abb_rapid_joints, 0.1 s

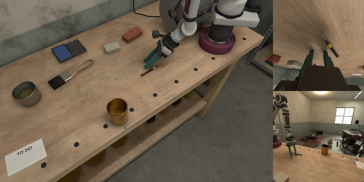R joints 46 43 137 -158 45 -11, 204 -329 16, 11 -61 -79, 98 18 0, 28. Camera 813 -266 650, -57 -11 -81, -16 99 -2
MoveAbsJ [45.7,43.4,137.4,-158.1,45.1,-11.2], vmax, fine, tool0;
g_MoveTo 27.6;

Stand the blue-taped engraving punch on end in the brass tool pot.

g_MoveTo 7.6;
